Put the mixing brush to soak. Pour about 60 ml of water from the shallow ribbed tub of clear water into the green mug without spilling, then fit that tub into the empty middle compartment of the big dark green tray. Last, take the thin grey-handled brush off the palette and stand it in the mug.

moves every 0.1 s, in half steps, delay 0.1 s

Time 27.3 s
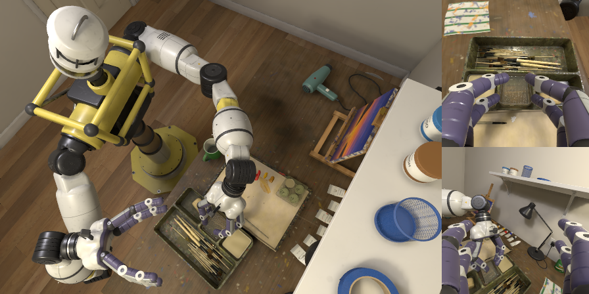C568 R424717258600507507509472404202t529383735i529616735m471616735r471384735e318825232 L462793277464583457423500564035t529533731i529473729m471448734r471553734e464749425

L500510500i500499500
Lm500525494r500474495
hold
hold
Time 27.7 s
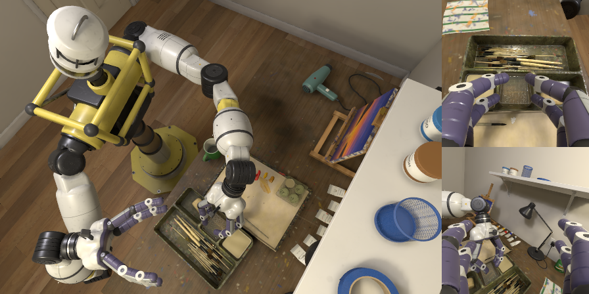C568 R424717258600507507508472404202t529383735i529616735m471616735r471384735e318825232 L462795277464583457423500564035t529533731i529473729m471448734r471553734e465750425

Lm500526494
hold
Li500501500r500474494
hold
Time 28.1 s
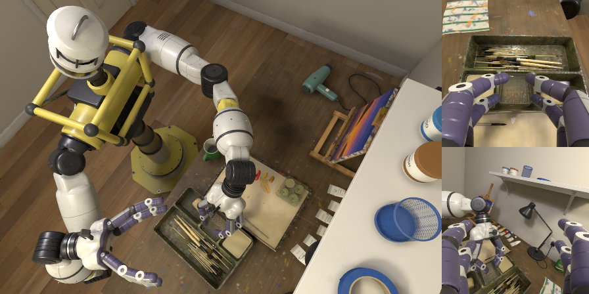C568 R424717258600507507508472404202t529383735i529616735m471616735r471384735e318825232 L462795277464583457423500564035t529533731i529473729m471448734r471553734e465750425

hold
hold
hold
Li500499500
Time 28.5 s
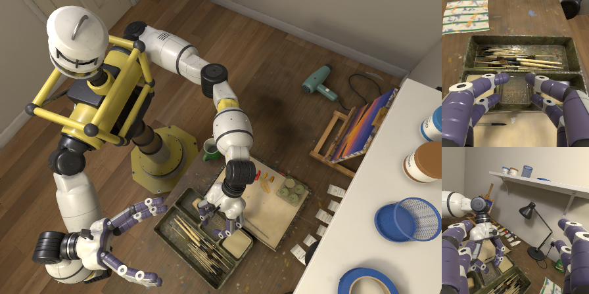C568 R424717258600507507508472404202t529383735i529616735m471616735r471384735e318825232 L462795277464583457423500564035t529533731i529473729m471448734r471553734e465750425

Lm500488501r500512501
Lm500486501r500513501
Lm500486501r500514501
Lm500489500r500509500
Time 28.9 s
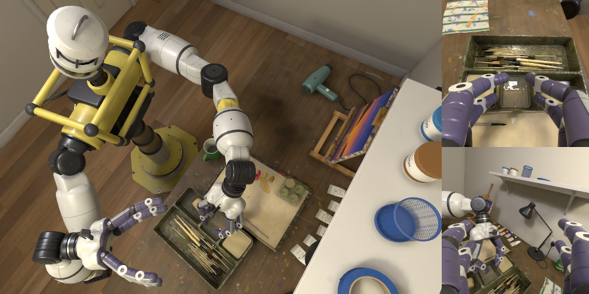C568 R424717258600507507508472404202t529383735i529616735m471616735r471384735e318825232 L462795277464583457423500564035t529533731i529472729m471438735r471563735e465750425

Lm500497499r500502499
Lm500501499r500498499
hold
Lm500502500
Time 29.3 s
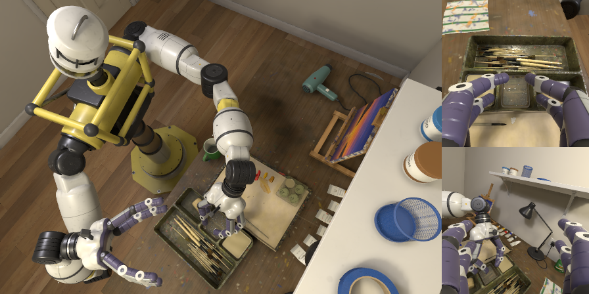C568 R424717258600507507508472404202t529383735i529616735m471616735r471384735e318825232 L462795277464583457423500564035t529533731i529472729m471434734r471566734e465750425

hold
hold
hold
hold
